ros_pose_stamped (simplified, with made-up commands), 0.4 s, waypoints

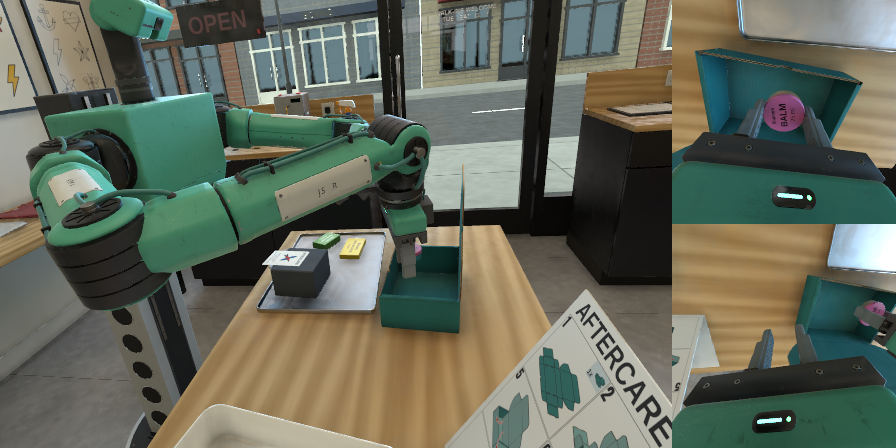R 669 -217 203, 0 17 -98, -32 93 16, 31. L 653 -4 119, 0 1 -100, 3 100 1, 52. Base. Camera 738 -801 525, -27 88 -38, 96 25 -11
right_pose: {position: {x: 0.6695, y: -0.2169, z: 0.2035}, orientation: {x: -0.162, y: 0.983, z: 0.086, w: 0.016}}
right_gripper: {position: 0.0306}
left_pose: {position: {x: 0.6531, y: -0.0037, z: 0.1191}, orientation: {x: 0.013, y: 1.000, z: 0.003, w: 0.002}}
left_gripper: {position: 0.0519}
base: {forward: 0.0000, left: 0.0000, turn_left: 0.000}

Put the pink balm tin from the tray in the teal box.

right_pose: {position: {x: 0.6694, y: -0.2167, z: 0.2035}, orientation: {x: -0.162, y: 0.983, z: 0.086, w: 0.016}}
left_pose: {position: {x: 0.6523, y: -0.0062, z: 0.0561}, orientation: {x: 0.015, y: 1.000, z: 0.001, w: 0.003}}
left_gripper: {position: 0.0487}
base: {forward: 0.0001, left: 0.0000, turn_left: 0.000}
